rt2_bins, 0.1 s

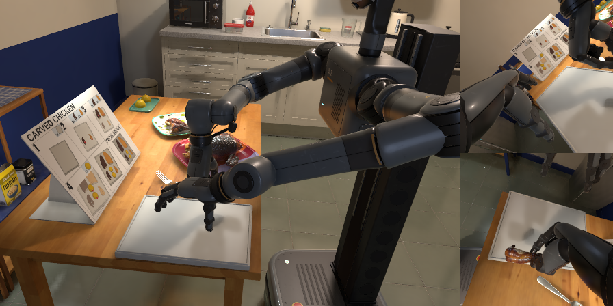R 489 160 845, -36 -31 -88, 39 80 -45, 0, tips 15 35 123, 24 56 124, 6 45 64, -14 43 56. L 551 351 895, 25 -12 -96, -86 43 -28, 96, tips 17 13 122, 29 -106 124, 6 -107 125, -18 -107 121. Base. Camera 501 996 1411, -6 -88 -48, -100 4 5

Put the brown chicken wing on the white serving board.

0 126 133 120 126 128 128 255 128 128 128 128 128 128 128 128 128 128 128 128 128 128 128 128 128 128 1 128 128 128 128 128 128 128 128 128 128 128 128 128 128 128
